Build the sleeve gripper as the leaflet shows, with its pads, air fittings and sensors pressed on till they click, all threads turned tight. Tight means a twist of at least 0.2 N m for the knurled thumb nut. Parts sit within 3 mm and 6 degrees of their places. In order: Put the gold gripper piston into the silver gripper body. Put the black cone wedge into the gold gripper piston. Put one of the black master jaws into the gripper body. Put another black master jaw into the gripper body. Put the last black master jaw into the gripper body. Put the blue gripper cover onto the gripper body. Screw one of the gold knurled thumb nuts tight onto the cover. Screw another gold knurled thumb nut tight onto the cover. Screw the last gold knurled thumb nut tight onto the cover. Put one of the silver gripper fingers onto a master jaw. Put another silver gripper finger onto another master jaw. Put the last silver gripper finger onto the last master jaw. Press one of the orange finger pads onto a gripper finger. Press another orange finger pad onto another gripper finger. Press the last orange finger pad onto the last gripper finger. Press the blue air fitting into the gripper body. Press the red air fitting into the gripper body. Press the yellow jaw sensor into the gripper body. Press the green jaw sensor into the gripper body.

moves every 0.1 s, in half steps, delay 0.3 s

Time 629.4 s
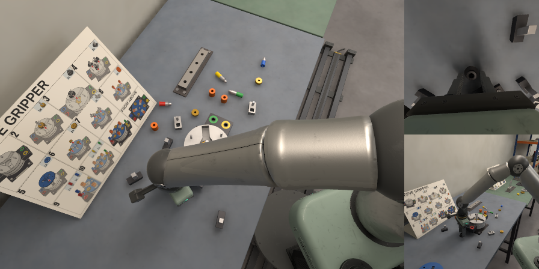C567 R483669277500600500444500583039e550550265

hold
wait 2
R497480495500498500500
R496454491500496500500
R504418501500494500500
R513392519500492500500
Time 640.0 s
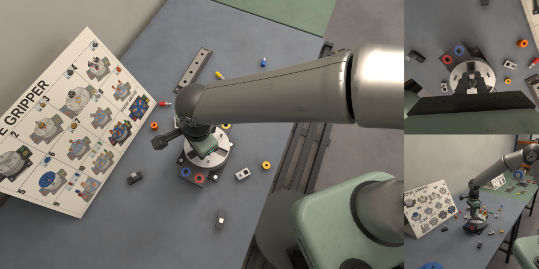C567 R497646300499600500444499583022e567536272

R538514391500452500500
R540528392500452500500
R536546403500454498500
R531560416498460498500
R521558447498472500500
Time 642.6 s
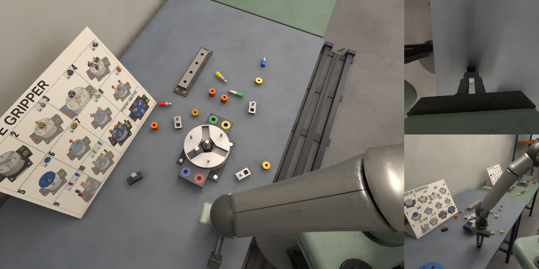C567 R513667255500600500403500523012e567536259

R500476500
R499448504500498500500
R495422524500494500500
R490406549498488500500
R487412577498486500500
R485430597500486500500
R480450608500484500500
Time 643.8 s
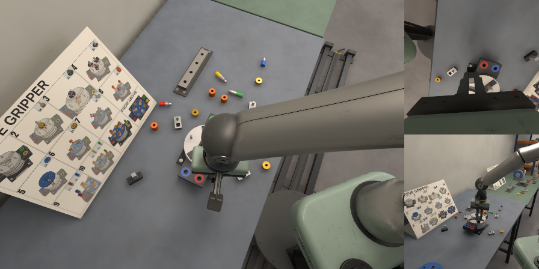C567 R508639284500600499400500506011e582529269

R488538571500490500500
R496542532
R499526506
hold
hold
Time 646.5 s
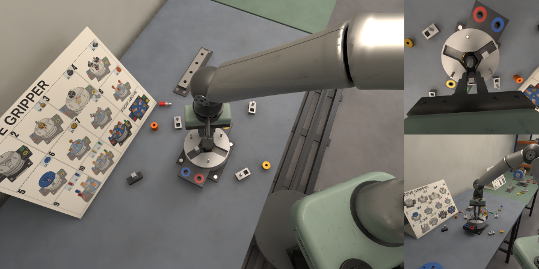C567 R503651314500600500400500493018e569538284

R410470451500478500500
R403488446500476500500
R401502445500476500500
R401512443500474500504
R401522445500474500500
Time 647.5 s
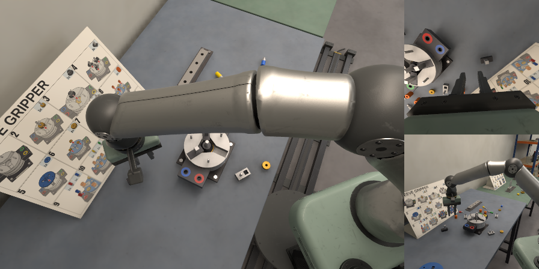C567 R460644291500600500409500458028e547555279

R493524496
hold
hold
R500500500
R500504500
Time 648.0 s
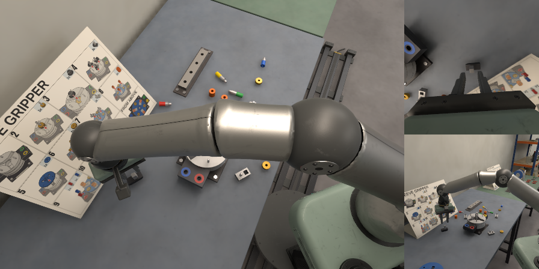C567 R451656286500600500414500448028e537569277

R500524500
R498546500
R498552500500498500500
R500544498
R500526500
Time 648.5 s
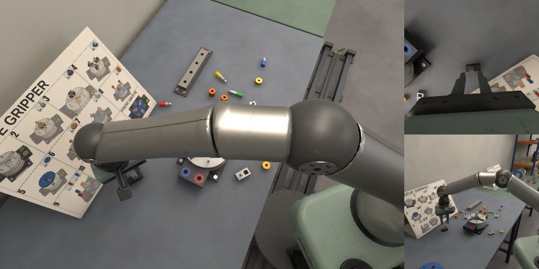C567 R451659286500600500414500449028e537570277

hold
hold
R500498500500500500472
hold
hold
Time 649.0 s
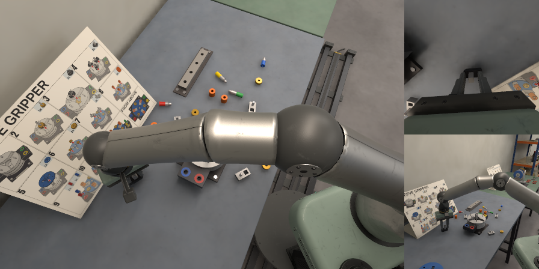C567 R451667286500600500415500448028e535574277

hold
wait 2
R502478500500496500500
R506450501500484500500
R523422507500458500500
R542410513500432500500
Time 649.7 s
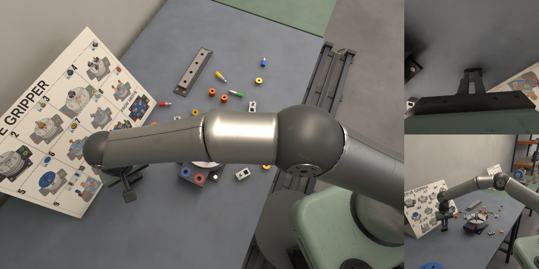C567 R451667286500600500415500447011e535574277

R564416517500416500500
R580434520500412498500
R587452524500412498500
R589464524500410498500
R593474525500410498500
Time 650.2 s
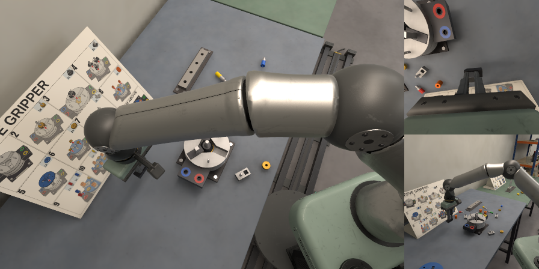C567 R462646288499600500456500410011e546558281

R595482525498410500500
R596490528498410500500
R600496528500410498500
R603512527500414498500
R599526526500422498500
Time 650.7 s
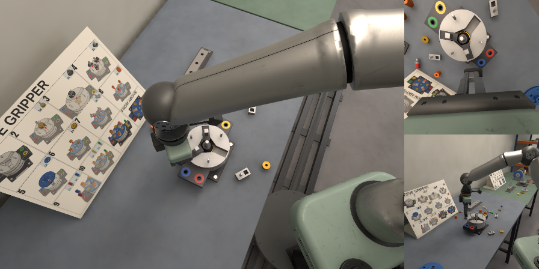C567 R488638295499600500540500408011e567541289

R565536519500446500500
R529540508498470500500
R508526502
R502508500
hold
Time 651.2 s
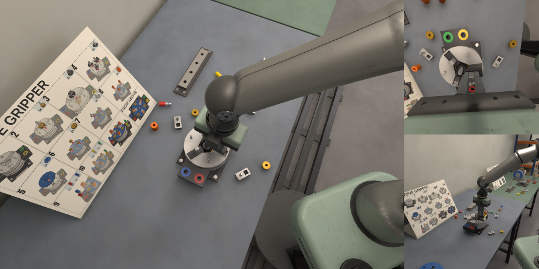C567 R511644301500600500588500453011e585533292

hold
hold
hold
R498502500
R500506500502498500500
R500510500
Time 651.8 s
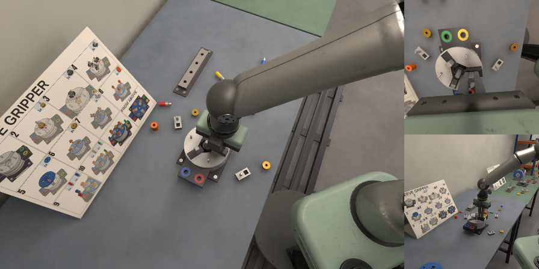C567 R511646301500600499590500456011e584534294

R500510500500500500500
R500512500
R500514498
R500514498
R500514500
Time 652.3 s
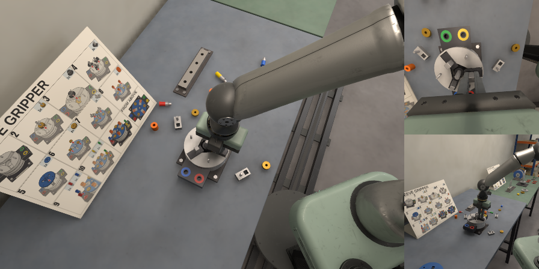C567 R511648301500600500590500456011e583535295

hold
R500502500
R500500500
hold
R500500500500500500510
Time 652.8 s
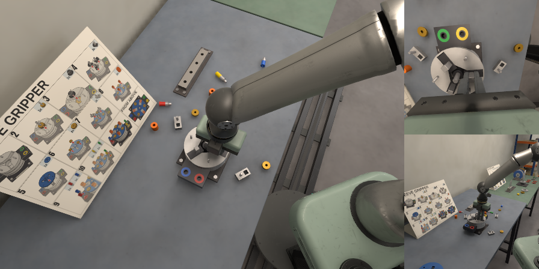C567 R511652301500600500590500456011e581536296

R500500500500500500507
hold
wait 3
R500474500
R495448493500500500506
R478444457500496500500
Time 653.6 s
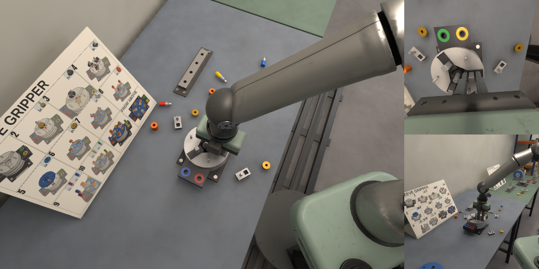C567 R511652301500600500590500456018e581536296

R455456418500492500505
R442472394500490498500
R439486388500490500504
R439496386500490500500
R439500386500488500504
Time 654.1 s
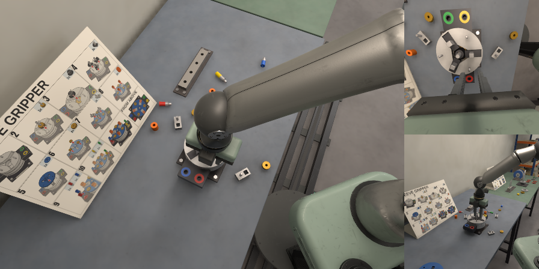C567 R504640289500600500592500460029e582533290

R439506386500488500500
R439508386500488502504
R439510386500486502500
R439514388500486500504
R439520388500488500500
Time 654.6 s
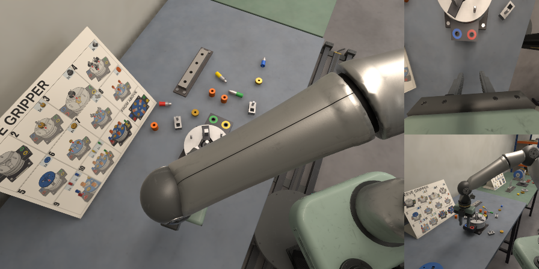C567 R487640257501600500595499470042e566540283

R441522388500488502500
R440528390500488502500
R442534392498488502500
R444546395498490502500
R449556406500490502500
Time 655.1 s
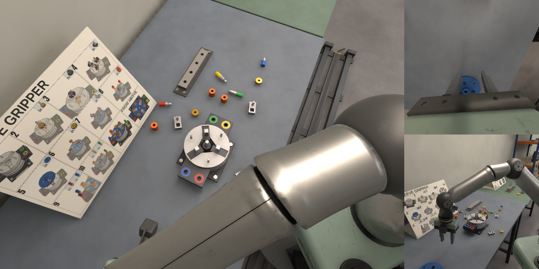C567 R470645226501600501598500482045e546554269

R464558436
R480550467500496502500
R492528490
hold
hold
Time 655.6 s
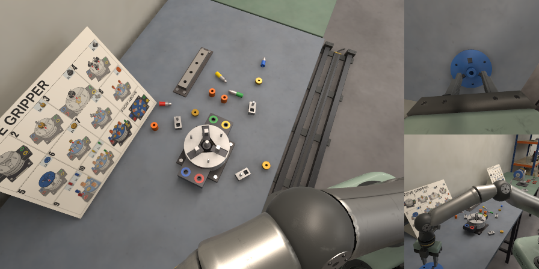C567 R457658202501600500600499490045e532576249

R500498500500500500500
R500500500
R500504500
R502518500
R502534500
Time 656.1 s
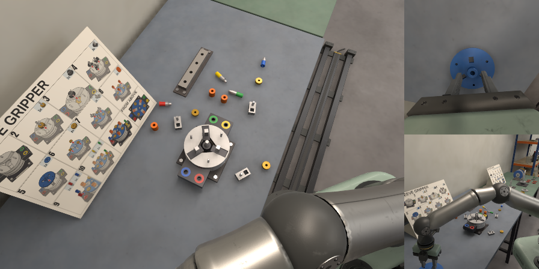C567 R457661202500600500600500491045e531579248

R502538500
R500532500
R500518500
R500506500
hold
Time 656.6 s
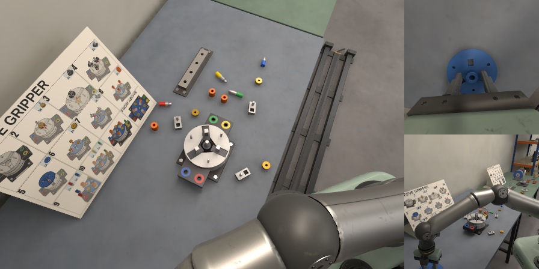C567 R457667202500600500600500491045e530581248

R500500500500500500460
R500500500500500500460
R500500500500500500463
hold
hold
hold
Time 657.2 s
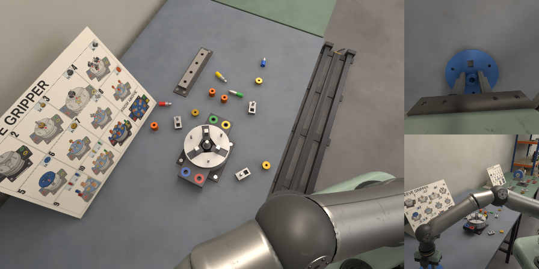C567 R457669202500600500600500491029e530582248

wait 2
R500476500
R503448505500498500500
R511420525
R521408549500498500500
R530412573500496500500
R539428589500496500500
R545444601500496498500
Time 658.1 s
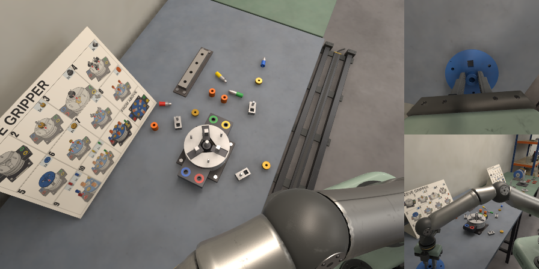C567 R458659204500600500600500492029e532576250

R546452607500496498500
R547462609500496498500e556444577
R547468611500494500500e559450571
R547474611500494500500
R549478612500496498500
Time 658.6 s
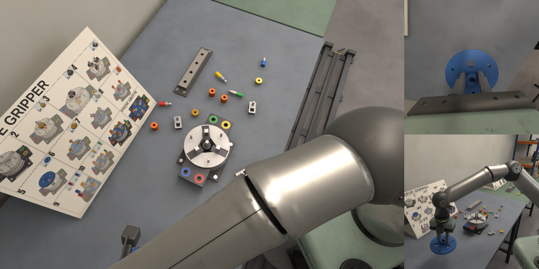C567 R469641228500600500600500496029e546555268

R551484614500496498500
R549488614500496500500
R549490612500496500500
R549494612500496500500
R549498612500496500500
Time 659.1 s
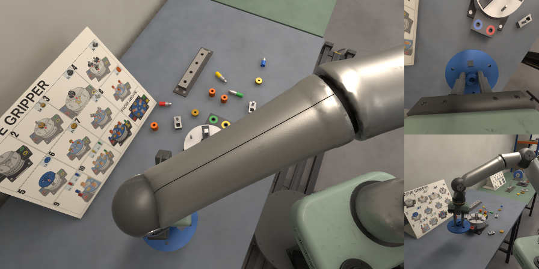C567 R483634260500600500600500500029e563542285

R549504612500496498500
R547512611500496498500
R543522602500496500500
R529532567
R514536529
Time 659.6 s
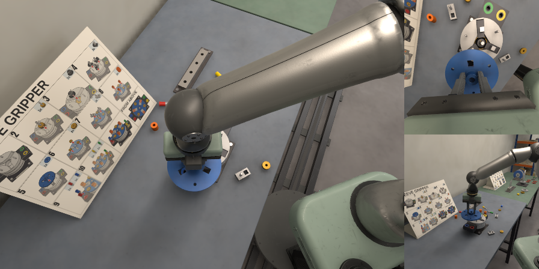C567 R497634291500600500600500504029e579537295

R504522509
R502506502
hold
hold
hold
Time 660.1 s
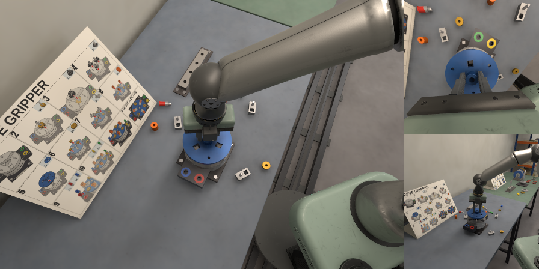C567 R504641306500600500600500506029e583538301

R500502500
R500506500
R500508500
R500510500
R500514500
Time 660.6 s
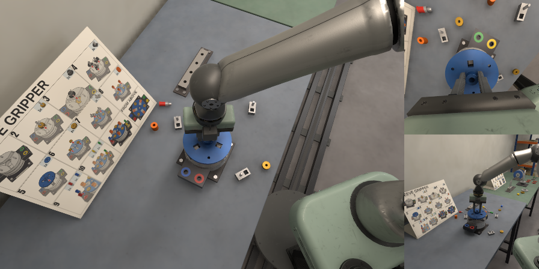C567 R504642306500600500600500506029e582538302

R500516500
R500516500
R500516500
R500518500
R500518500
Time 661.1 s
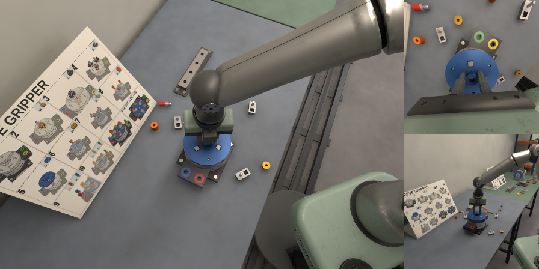C567 R504646306500600500600500506029e581539303

hold
hold
R500502500500498500510
R500502500500498500507
hold
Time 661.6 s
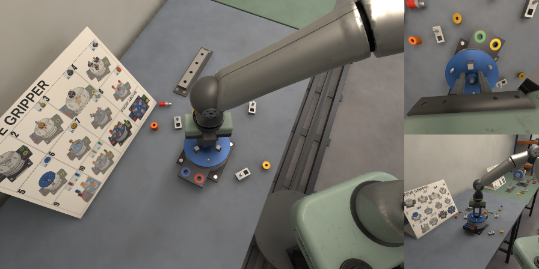C567 R504650306500600500600500506029e579541304

hold
hold
hold
R500478500
R499458506500502500503
R489458543
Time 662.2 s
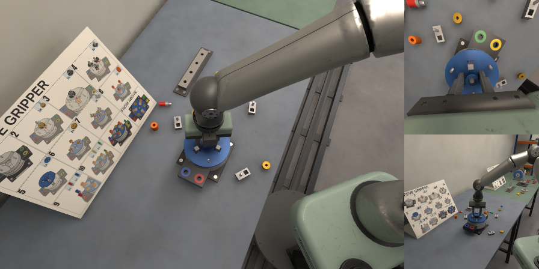C567 R504650306500600500600500507036e579541304

R476472587
R470504608
R470534610
R472562598
R478580579
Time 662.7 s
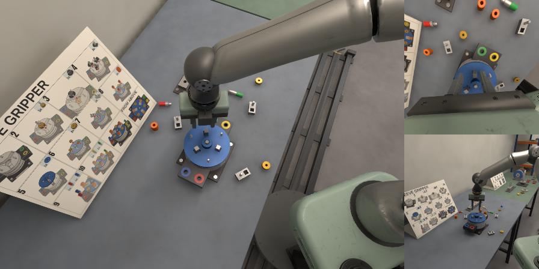C567 R500642319500600500600500506039e581542306

R486576548
R494558521
R497530504
R500510502
hold
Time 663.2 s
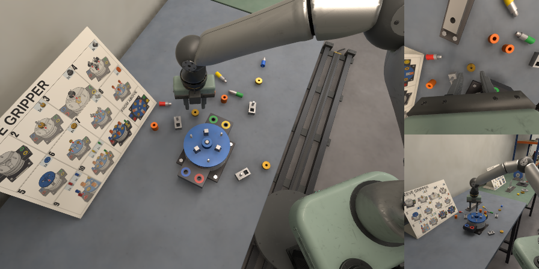C567 R495660340500600500600500506039e573558320

hold
R500518500
R500536498
R500540498
R500532500
R500520500
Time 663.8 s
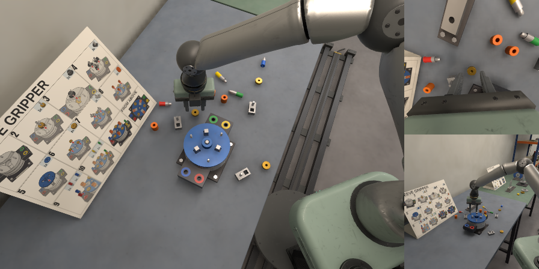C567 R495664341500600500600500506039e571560321

hold
hold
R500498500500498500461
R500500500
hold
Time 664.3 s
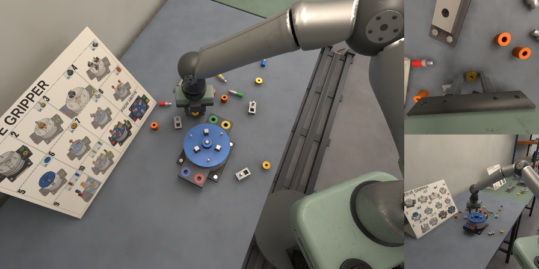C567 R495671340500600500600500506039e569564323

hold
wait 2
R500474500500494500500
R501442496500480500500
R500410482500450500500
R498392467500422500500
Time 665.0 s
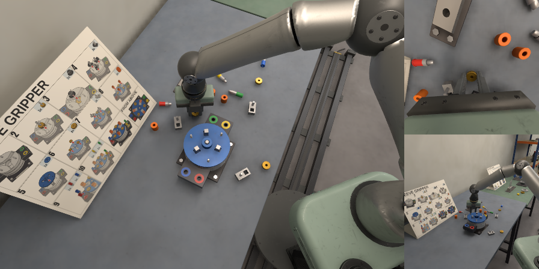C567 R495671340500600500600500507024e569564323

R497396444500406500500
R495416422498402498500
R491446400498404498500
R493474393498410500500
R496508420500438500500
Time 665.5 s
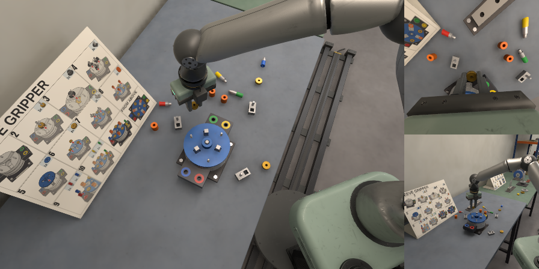C567 R495647333499600500581500559024e577554319

R498532459500466500500
R497526485498486500500
R499510496
hold
hold
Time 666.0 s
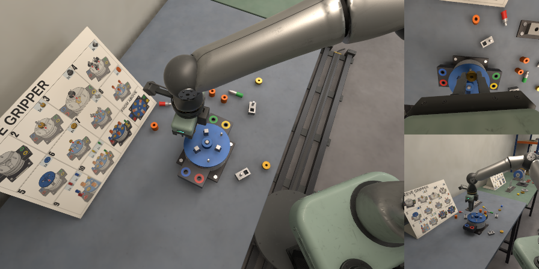C567 R493643311500600500526500597024e577551316

R500504502
R502508502
R500510502
R500510502
R500516500
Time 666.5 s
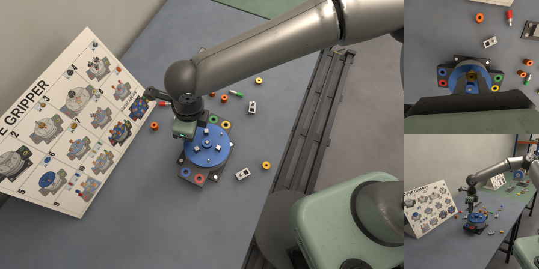C567 R493645310500600500525500597024e576552317

R500520500
R500514500
hold
hold
R500504502500546500500
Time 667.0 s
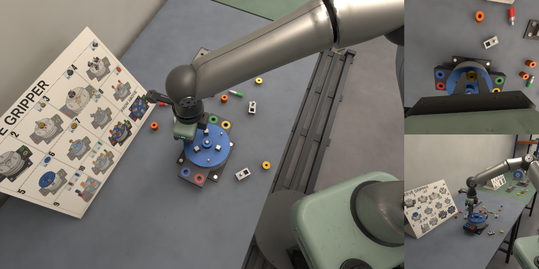C567 R493648311500600500525500597024e575554318

R500504502500594500500
R500504502502612500500
R500504502502614500500
R500504502502612500500
R500504502500612500500
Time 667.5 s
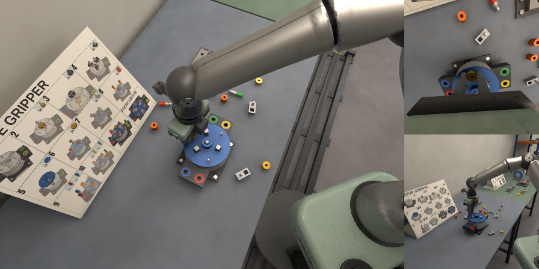C567 R493649311500600499565500576024e574552315

R500504502500614500500
R500504502502614500500
R502502502502614500500
R502502502500612500500
R502502502500612500500
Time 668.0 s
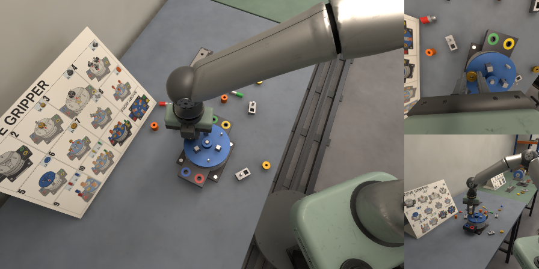C567 R493649310500600500598500479024e572546305

R502502502500612500500
R502502502500612498500
R502502502500612498500
R502502502500612500500
R502502502500612500500
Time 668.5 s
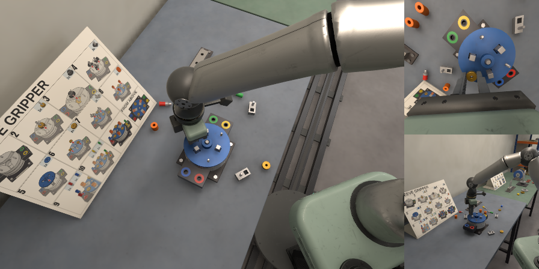C567 R493649311499600500528500404024e569543295

R502502502500612500500
R502502502500612500500
R502502502500612500500
R502502502500612500500
R502502500500610500500
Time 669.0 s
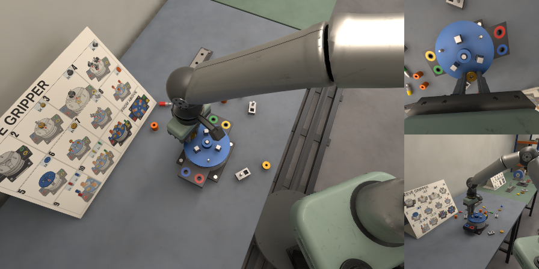C567 R493649311500600500429500429024e565541287

R502502500500612500500
R502502500500612500500
R502502500500612500500
R500500500500610500500
R500500500500610500500
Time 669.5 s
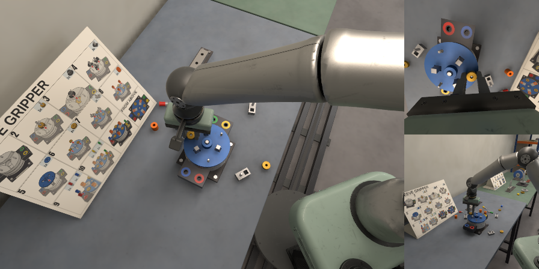C567 R493649311500600500404500529024e562541279

R500500500500612500500
R500500500500612500500
R500500500500610500500
R500500502500602500500
R500500502500564500500
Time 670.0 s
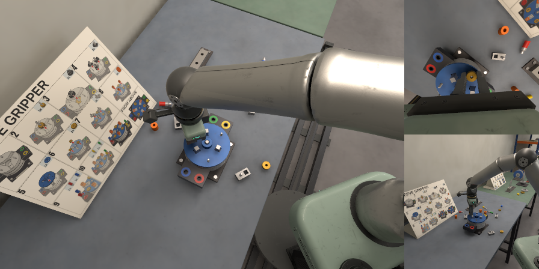C567 R493649311500600500480500598024e559542271

R500500502500522500500
hold
hold
R500500502500500500510
R500500502500500500508
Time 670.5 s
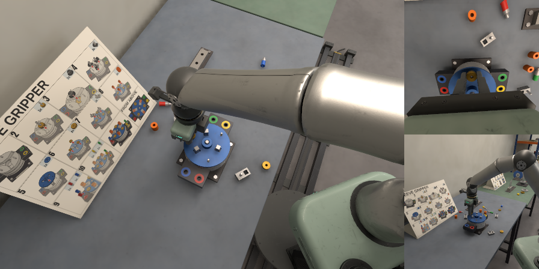C567 R493649311500600500539500592024e556544266

hold
hold
R500500498500472500500
R500500500500426500500
R500500500500396500500
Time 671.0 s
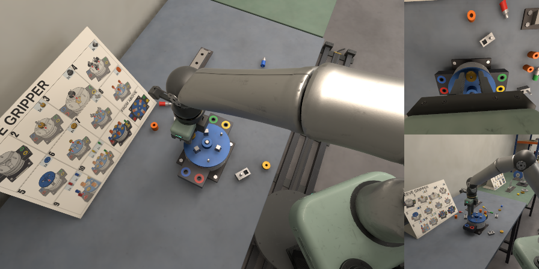C567 R493649311500600500539500592032e556544266

R500500500500386500500
R500500500500386500500
R500500500500386500500
R500500500500386500500
R502500500498386500500
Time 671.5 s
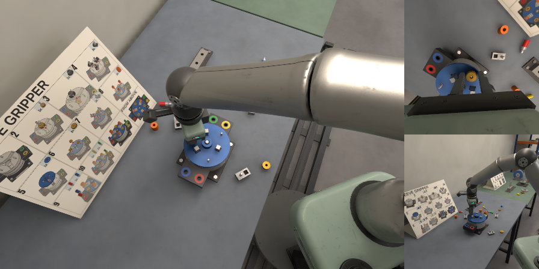C567 R493649311500600500460500592032e559542271

R502500500498386500500
R500500500500386500500
R498500500500386500500
R500500500500388500500
R500500500500386500500
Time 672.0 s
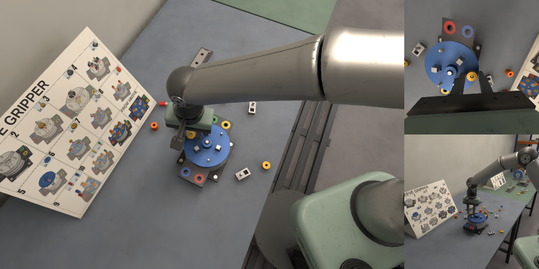C567 R493649311500600500400500506032e562541280

R500500500500386500500
R500502502500386500500
R500502500500386500500
R500500500500386500500
R500500500500386500500
